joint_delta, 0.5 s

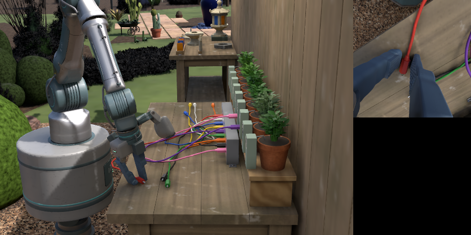R joints 57 25 121 21 37 -24, 314 -344 12, 17 14 -98, 75 62 22, 21. Torso joints 106. Base. Camera 425 -1588 610, 0 95 -31, 100 -1 -3

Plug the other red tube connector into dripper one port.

R499502498500501496479
